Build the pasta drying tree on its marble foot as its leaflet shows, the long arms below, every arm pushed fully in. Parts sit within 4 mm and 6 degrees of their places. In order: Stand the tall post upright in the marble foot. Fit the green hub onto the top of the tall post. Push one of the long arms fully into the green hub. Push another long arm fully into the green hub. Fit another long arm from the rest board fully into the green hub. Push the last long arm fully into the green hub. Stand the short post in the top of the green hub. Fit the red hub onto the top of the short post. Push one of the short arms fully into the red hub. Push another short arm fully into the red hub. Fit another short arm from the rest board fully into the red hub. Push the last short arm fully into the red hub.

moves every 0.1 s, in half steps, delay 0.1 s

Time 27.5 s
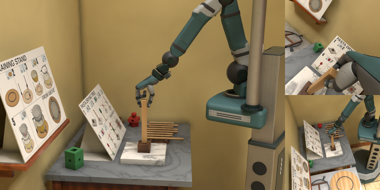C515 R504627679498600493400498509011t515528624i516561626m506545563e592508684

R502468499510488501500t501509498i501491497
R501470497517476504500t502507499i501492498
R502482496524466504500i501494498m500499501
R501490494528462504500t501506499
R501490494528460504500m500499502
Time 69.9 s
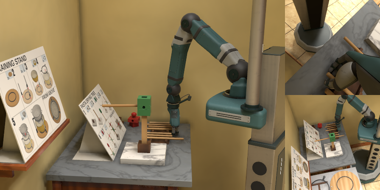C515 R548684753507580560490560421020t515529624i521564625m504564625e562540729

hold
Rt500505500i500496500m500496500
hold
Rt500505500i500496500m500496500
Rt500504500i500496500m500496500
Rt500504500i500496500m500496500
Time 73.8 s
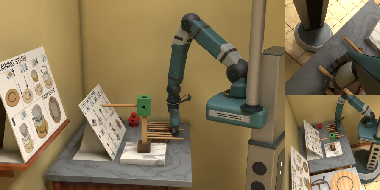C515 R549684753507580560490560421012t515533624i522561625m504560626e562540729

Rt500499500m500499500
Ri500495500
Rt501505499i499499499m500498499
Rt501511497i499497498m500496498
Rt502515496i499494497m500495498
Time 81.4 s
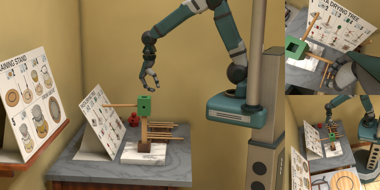C515 R520616713553579469432561540020t515529624i522564625m504565626e584511694

R560574592500554500500
R553584589500552500500
R549588587501550502500
R547592584501548502500
R548592581501548502500
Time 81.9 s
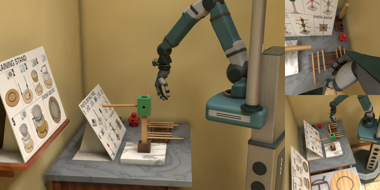C515 R534635738531579447461561568021t515529624i522564625m504565626e583515707

R547592584501548502500
R547592584501546502500
R548594581501544502500
R545588576503542501500
R539578567503536501500
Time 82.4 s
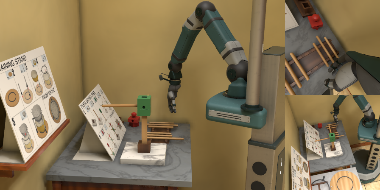C515 R546660760506579439494561579021t515529624i522564625m504565626e578528729

R531562554503528501500
R521546538503520501500
R512528523503512501500
R505512509
hold
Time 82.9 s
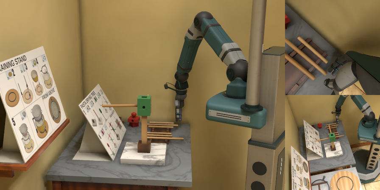C515 R553675773491580440512561579021t515529624i522564625m504565626e579539742

R500500500500500500500
R500500500
hold
R499512498t500501500i499499500m500499500
R496530500
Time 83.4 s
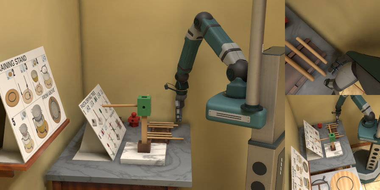C515 R553675773491580440513561579021t515529624i522564625m504565626e579539743

R492540498501498502500
R490538492
R486526490501496502500
R484514493500496500500
R486506497500496500500
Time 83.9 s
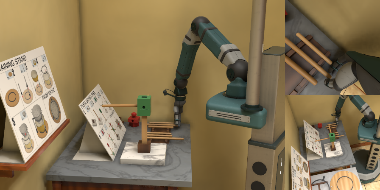C515 R551683772492580440511560579019t515530624i521563625m504564626e576545746

hold
hold
hold
R498500501t500505500i500495500m500494500
hold
Ri500494500m500494500
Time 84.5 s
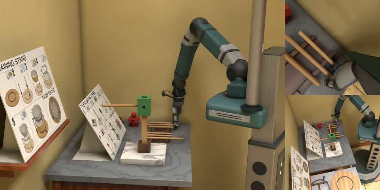C515 R549684772493580440510560579017t515531624i521562626m504562626e575546745

Rt500504500i500494500m500494500
Rt500499500i500494500m500499500
Rt500504499i500498499m501499499
Rt501509497i500497498m501498498
Rt501513496i500495497m500496498
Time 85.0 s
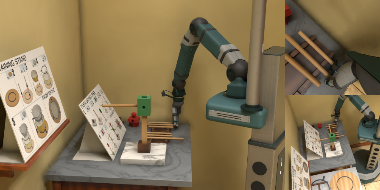C515 R549684772493580440510560579009t515532625i521556626m504557626e575546745

R511498498500502500500m500496498
R528498497500506500500i500493497m500495498
R537498496500508500500t501510497
R536500497500508500500
R525500499500506500500
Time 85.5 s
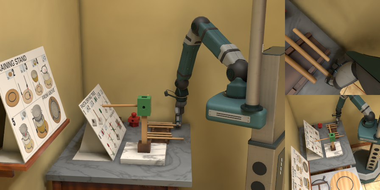C515 R554684771490580441512560579007t515535624i521556625m504557625e577545746

hold
hold
hold
Rt500505498i499497499m500498499
Rt499500500i500499500m500499500
Rt500498500i500502500m500502500
